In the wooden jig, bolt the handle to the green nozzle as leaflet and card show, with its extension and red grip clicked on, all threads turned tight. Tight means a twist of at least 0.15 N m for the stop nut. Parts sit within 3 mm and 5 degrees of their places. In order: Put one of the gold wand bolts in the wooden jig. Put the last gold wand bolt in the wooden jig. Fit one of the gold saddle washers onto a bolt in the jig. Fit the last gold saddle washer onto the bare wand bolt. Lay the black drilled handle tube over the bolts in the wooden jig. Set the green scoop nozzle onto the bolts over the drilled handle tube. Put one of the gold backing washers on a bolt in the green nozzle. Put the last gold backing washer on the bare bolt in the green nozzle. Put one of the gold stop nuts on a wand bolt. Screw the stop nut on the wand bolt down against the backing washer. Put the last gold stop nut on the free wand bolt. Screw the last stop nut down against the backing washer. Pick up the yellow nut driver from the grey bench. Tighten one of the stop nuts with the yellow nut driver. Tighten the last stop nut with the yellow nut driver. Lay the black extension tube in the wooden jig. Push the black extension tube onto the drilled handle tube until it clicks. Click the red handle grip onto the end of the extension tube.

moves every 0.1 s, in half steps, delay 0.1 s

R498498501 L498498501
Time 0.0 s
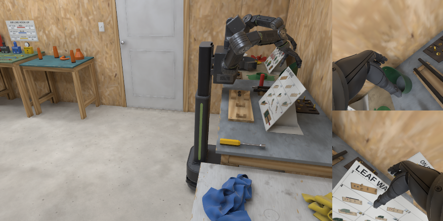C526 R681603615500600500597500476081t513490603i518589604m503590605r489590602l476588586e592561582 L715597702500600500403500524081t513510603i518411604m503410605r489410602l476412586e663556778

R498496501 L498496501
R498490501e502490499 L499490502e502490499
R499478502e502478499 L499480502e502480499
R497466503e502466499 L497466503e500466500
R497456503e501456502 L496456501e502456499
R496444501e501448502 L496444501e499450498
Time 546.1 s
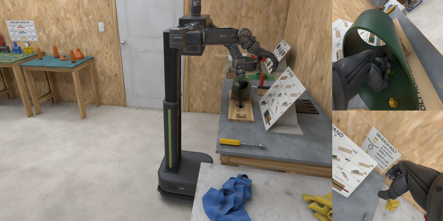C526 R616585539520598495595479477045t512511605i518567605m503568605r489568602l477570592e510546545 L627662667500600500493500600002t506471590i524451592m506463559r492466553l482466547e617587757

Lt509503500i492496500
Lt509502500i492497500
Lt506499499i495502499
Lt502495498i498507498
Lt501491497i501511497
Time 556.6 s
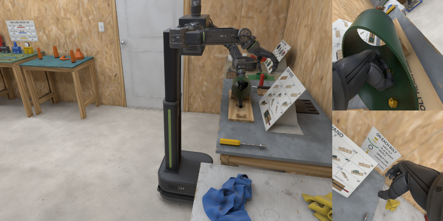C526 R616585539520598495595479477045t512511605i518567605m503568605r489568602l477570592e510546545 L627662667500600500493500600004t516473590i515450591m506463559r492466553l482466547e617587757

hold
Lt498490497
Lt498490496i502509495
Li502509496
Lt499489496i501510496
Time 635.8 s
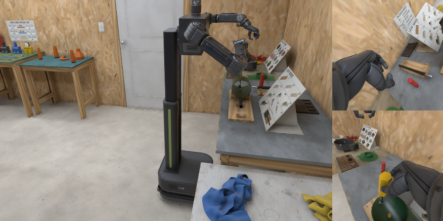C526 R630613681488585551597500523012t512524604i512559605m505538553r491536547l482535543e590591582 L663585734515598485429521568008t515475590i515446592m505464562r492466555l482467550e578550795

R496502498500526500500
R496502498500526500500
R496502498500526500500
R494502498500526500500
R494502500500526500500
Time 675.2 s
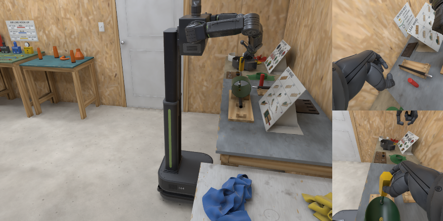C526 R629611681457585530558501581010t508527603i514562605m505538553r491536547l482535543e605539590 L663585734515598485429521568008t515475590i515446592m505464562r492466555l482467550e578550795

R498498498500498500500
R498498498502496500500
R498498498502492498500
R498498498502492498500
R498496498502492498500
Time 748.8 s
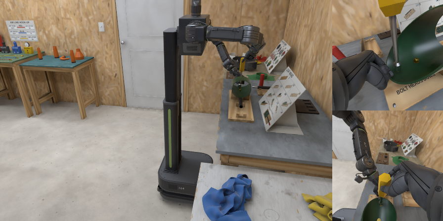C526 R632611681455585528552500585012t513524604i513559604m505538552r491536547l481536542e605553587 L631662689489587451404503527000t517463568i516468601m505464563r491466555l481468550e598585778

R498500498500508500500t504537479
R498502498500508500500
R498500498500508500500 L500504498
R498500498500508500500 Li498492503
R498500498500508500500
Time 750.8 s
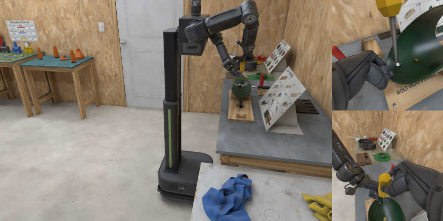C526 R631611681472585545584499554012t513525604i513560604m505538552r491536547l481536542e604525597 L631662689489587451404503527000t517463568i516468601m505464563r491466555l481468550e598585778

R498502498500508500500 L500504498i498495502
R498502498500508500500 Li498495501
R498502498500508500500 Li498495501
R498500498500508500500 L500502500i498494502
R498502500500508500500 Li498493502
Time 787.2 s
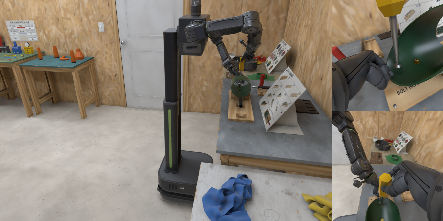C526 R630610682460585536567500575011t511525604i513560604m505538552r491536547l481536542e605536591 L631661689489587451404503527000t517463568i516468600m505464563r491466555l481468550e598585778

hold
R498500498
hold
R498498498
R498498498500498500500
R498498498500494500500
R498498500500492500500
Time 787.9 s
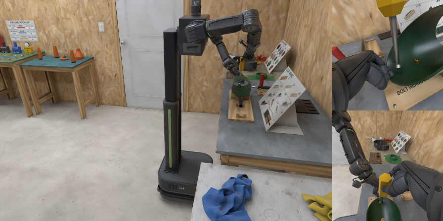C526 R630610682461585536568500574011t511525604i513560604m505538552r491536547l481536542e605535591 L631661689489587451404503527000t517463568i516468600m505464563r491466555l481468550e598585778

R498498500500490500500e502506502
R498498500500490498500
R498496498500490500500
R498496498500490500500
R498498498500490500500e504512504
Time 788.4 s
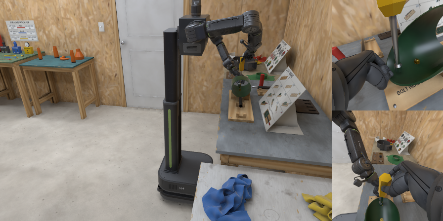C526 R630610682459585533562500578011t511525604i513560604m505538552r491536547l481536542e605536592 L631661689489587451404503527000t517463568i516468600m505464563r491466555l481468550e598585779

R498498500500488500500e504510506
R498498500500488500500
R498498500500490500500
R498498498502490500500 Li499495502
R498498498502490500500
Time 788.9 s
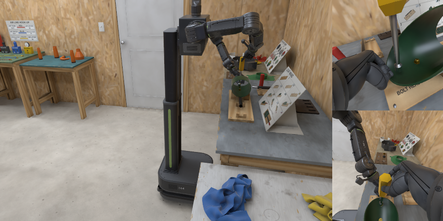C526 R630610682456585529556500583011t511525604i513560604m505538552r491536547l481536542e606538592 L631661689489587451404503527000t517463568i516468600m505464563r491466555l481468550e598585779

R498498498500490500500
R498498498500490500500
R498498500500490500500 Li499496502
R498498500500490500500 L498504498i499497502
R498500500500490498500
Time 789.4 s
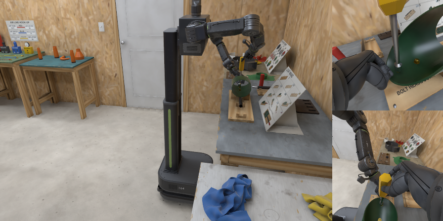C526 R630610682453585526549500587011t511525604i513560604m505538552r491536547l481536542e606541592 L631661689489587451404503527000t517463568i516468600m505464563r491466555l481468550e598585779

R498500498500492500500 L498502498i499497502
hold
R498498498
hold
hold
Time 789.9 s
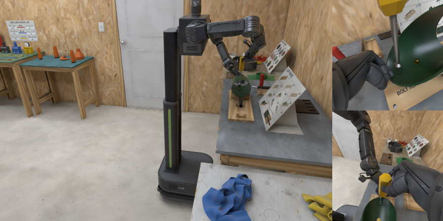C526 R630610682452585524545500589011t511525604i513560604m505538552r491536547l481536542e607542593 L631661689489587451404503527000t517463568i516469600m505464563r491466555l481468550e598585778

hold
R498498498500496498500
R498498498500494498500 Li499496502
R498496498500492500500
R498496500500492500500
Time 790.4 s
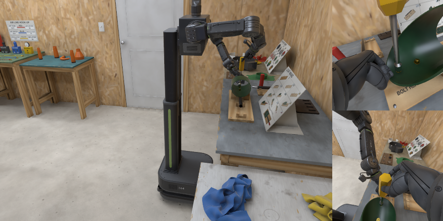C526 R630610682452585523543500590011t511525604i513560604m505538552r491536547l481536542e607542593 L631661689489587451404503527000t517463568i516469600m505464563r491466555l481468550e598585778

R498498500500492500500 Li499495502
R498498500500492500500
R496496498
hold
R498496498502502500500
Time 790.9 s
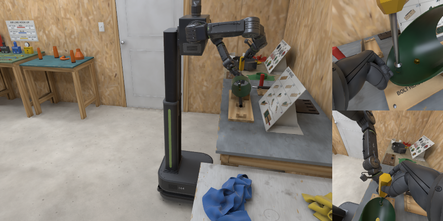C526 R630609682451585520538500592011t511525604i513560604m505538552r491536547l481536542e607544594 L631661689489587451404503527000t517463568i516468600m505464563r491466555l481468550e598585778

R498496498502504500500 Li499497502
R498496498500508500500
R496496498500508500500
R496496498 Li499497502
R498496498
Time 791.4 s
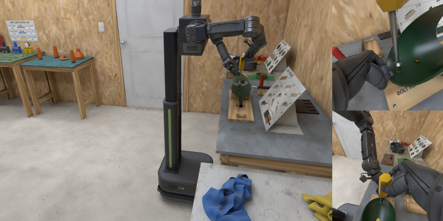C526 R630609682451585522542500591011t511525604i513560604m505538552r491536547l481536542e607543594 L631661689489587451404503527000t517463568i516469600m505464563r491466555l481468550e598585778

R498494498500498500500
R498492498500496500500 L498504498
R498490498500496498500
R498488498 L496502498
R498490498500498500500 Li499495502
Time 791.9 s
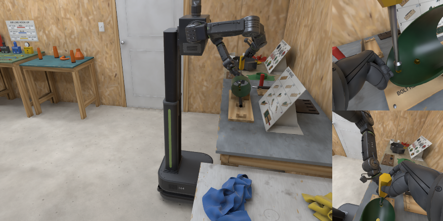C526 R630608682451585521540500591011t511525604i513560604m505538552r491536547l481536542e607542594 L632661689489587451404503527000t517463568i516470600m505464563r491466555l481468550e598585778

hold
Li499495503
L498502498
hold
hold
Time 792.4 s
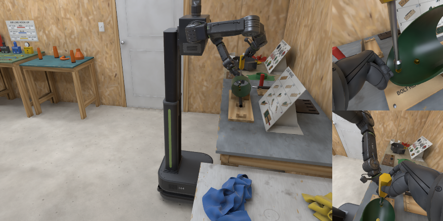C526 R630607682451585521540500592011t511525604i513560604m505538552r491536547l481536542e607542594 L631661689489587451404503527000t517463568i516469601m505464563r491466555l481468550e598585778

R498488498 Li499496502
R498480498500498500500
R498480498500490500500 Li499495502
R498490498500478500500 L498502498
R498496500500470500500 Li499494503
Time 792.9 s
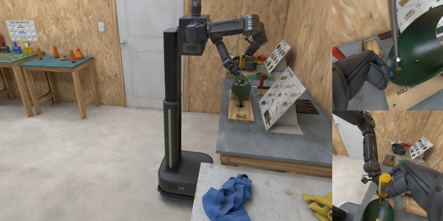C526 R630604682450585519537500593011t511525604i513560604m505538552r491536547l481536542e607541594 L631661689489587451404503527000t517463568i516469600m505464563r491466555l481468550e598585779

R498500500500466498500 Li498493503
R498498500502466498500
R496500500502466500500 Li498493503
R496498500500468500500 Li498493503
R496500500500468500500
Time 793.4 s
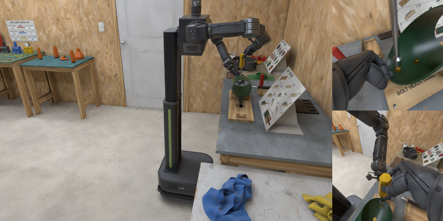C526 R630604682447585507513500599011t511525604i513560604m505538552r491536547l481536542e609545599 L631661689489587451404503527000t517463568i516467601m505464563r491466555l481468550e598585778

R498500498500478500500
hold
R498498498 L498502498
hold
hold
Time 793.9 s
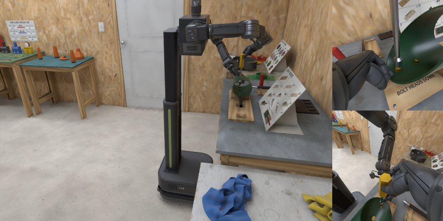C526 R630605682447585501501500600011t511525604i513560604m505538552r491536547l481536542e610547604 L631661689489587451404503527000t517463568i516467601m505464563r491466555l481468550e598585779

hold
hold
Li499495502
R498500500
hold
Li499496502
hold
R496498498 Li499497502
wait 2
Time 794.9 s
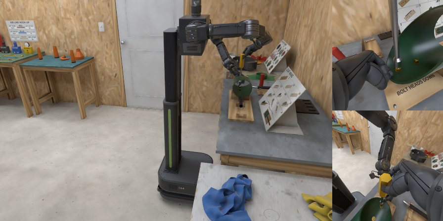C526 R630605682447585501501500600011t511525604i513560604m505538552r491536547l481536542e610547604 L631661689489587451404503527000t517463568i516467601m505464563r491466555l481468550e598585779

R498502498
R498508498
R498512496
R496512496
Li499495502
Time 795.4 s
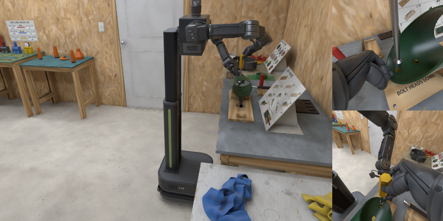C526 R630606682447585501501500600011t511525604i513560604m505538552r491536547l481536542e610548604 L631661689489587451404503527000t517463568i516467601m505464563r491466555l481468550e598585779

hold
R498500498
hold
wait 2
R498500498500498500500
R498502498
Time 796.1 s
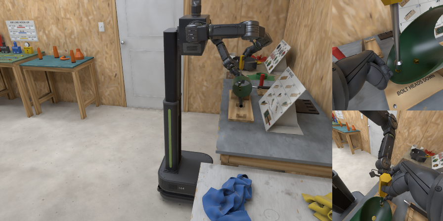C526 R630607682447585501501500600011t511525604i513560604m505538552r491536547l481536542e610549604 L631661689489587451404503527000t517463568i516467601m505464563r491466555l481468550e598585779

R498504496t508537480
R498506496
R498506496
R496506498
R496506498
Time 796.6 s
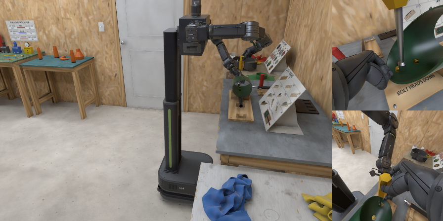C526 R630608682447585500500500600011t513525604i513560604m505538552r491536547l481536542e610550604 L631661689489587451404503527000t517463568i516467601m505464563r491466555l481468550e598585779

R496506498 Li499496502
R498506498
R498506498
R498506498t504537479
R498506498
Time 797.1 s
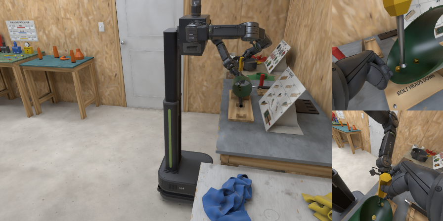C526 R630610682447585500500500600011t514525604i512560604m505538552r491536547l481536542e610551604 L631661689489587451404503527000t517463568i516467601m505464563r491466555l481468550e598585779

R498498498
hold
L498502498
Li499495502
hold
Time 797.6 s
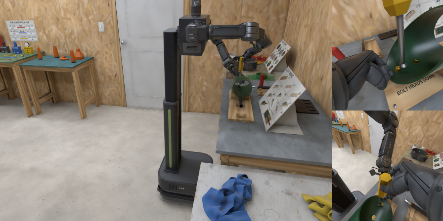C526 R630610682447585500500500600011t513525604i513560604m505538552r491536547l481536542e610551605 L631661689489587451404503527000t517463568i516467601m505464563r491466555l481468550e598585779

hold
R498498496t503537480
R498498494
R500498492 Li499496502
R500500492
R500500492 Li499497502
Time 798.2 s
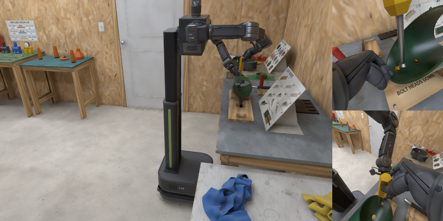C526 R630610681447585500500500600011t512525604i512560604m505538552r491536547l481536542e610551604 L631661689489587451404503527000t517463568i516466601m505464563r491466555l481468550e598585779

R500498492
Li499497501
R498494494
R498492496 Li499496501
hold
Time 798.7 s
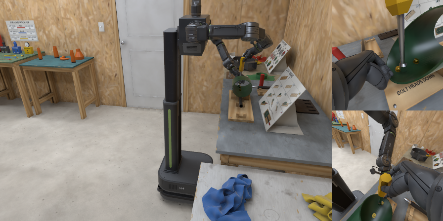C526 R631610680447585500500500600011t511525604i513560604m505538552r491536547l481536542e610550603 L631661689489587451404503527000t517463568i516467601m505464563r491466555l481468550e598585779

R498494498
hold
hold
Li499497502
L498504498
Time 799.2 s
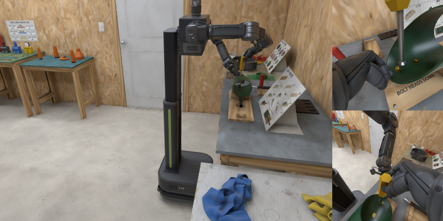C526 R631609680447585500500500600011t510525604i513560604m505538552r491536547l481536542e610550603 L631661689489587451404503527000t517463568i516466601m505464563r491466555l481468550e598585779

Li499498501
R496498500
L498502498
R496498502
R496498502 Li499496502
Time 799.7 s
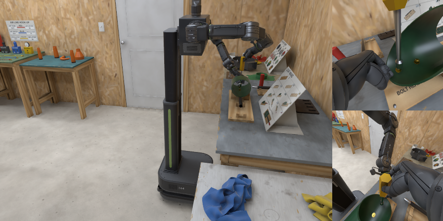C526 R631609680447585500500500600011t510525603i513560604m505538552r491536547l481536542e610550603 L631661689489587451404503527000t517463568i516468600m505464563r491466555l481468550e598585778

R494498504 L496502498
R494498502500502498500
R494498502 Li499497502
R496498502t508536480 L498502498
R496500502
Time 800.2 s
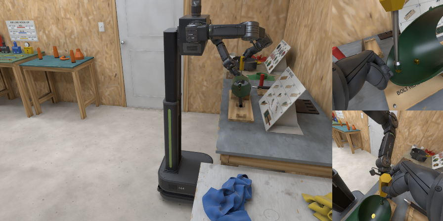C526 R630609681447585501501500600011t509525603i513560604m505538552r491536547l481536542e610549603 L631661689489587451404503527000t517463568i516468600m505464563r491466555l481468550e598585779

R496500502
R496502502 Li499496502
hold
R498502500 Li499495502
R498502498
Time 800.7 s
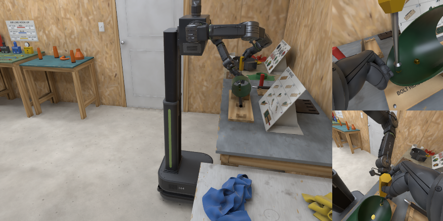C526 R630609682447585501501500600011t510525603i513560604m505538552r491536547l481536542e610550604 L631661689489587451404503527000t517463568i516469600m505464563r491466555l481468550e598585778

R498504498 Li499494503
R496504498
R496504498
R496504498t508537480 L498504498i499494503
R498498498 L498504498i499494502
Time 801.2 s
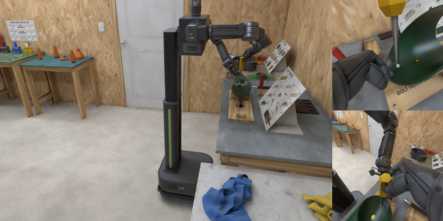C526 R630610682447585501501500600011t511525604i513560604m505538552r491536547l481536542e610550604 L631661689489587451404503527000t517463568i516468601m505464563r491466555l481468550e598585779

hold
Li498493503
Li498492504
hold
hold
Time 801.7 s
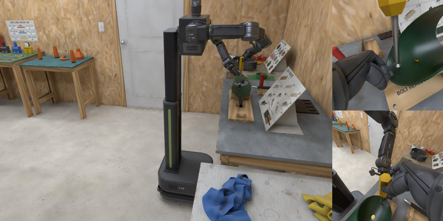C526 R630610682447585501501500600011t511525604i513560604m505538552r491536547l481536542e610550604 L631661689489587451404503527000t517463568i516468601m505464563r491466555l481468550e598585779

hold
L498502498
R498500498500506500500
R498500498500514500500
R498498496500520500500 Li498493503
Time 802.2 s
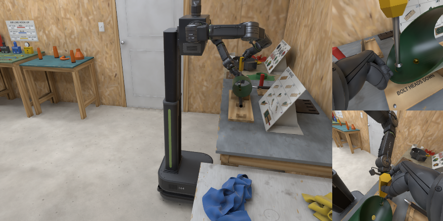C526 R630610682447585501502500600011t511525604i513560604m505538552r491536547l481536542e610550604 L631661689489587451404503527000t517463568i516466602m505464563r491466555l481468550e598585779

R498500496500524500500
R498500496502524500500 Li498492503
R498500496502526500500
R498500496500526500500 Li498492502
R496500496500526500500 L500502498i498491503
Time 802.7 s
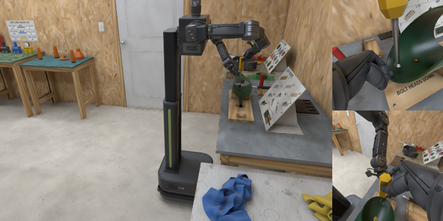C526 R630610682448585510518499598011t512525604i513560604m505538552r491536547l481536542e609548598 L631660689489587451404503527000t517463568i515465602m505464563r491466555l481468550e598584779

R496500498500524500500
R496500498500524500500
R498500498500524500500
R498500496500526500500 Li498493502
R498500496500526500500
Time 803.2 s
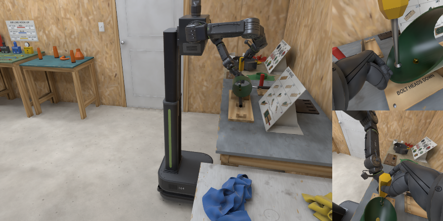C526 R630610682451585519536500593011t512525604i513560604m505538552r491536547l481536542e607544594 L631660689489587451404503527000t517463568i515464603m505464563r491466555l481468550e598584779

R496500496500526502500
R496500498500524500500 Li499496502
R496502498500524500500 L498502498i498494503
R496500498500524500500 Li499498501
R496500498500526500500 L498504498i499497502
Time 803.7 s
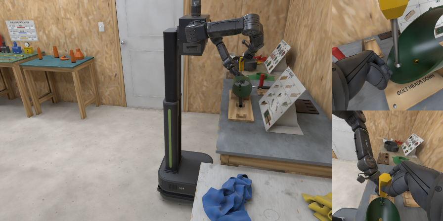C526 R630610682455585528553500585011t512525604i513560604m505538552r491536547l481536542e606539592 L631660689489587451404503527000t517463568i515464602m505464563r491466555l481468550e598584779

R496500498500526500500 Li499498501
R496502498500526500500 L498502498i499499501
R496502498500522500500 Li500499500
R496500498500516500500
R498500498500510500500
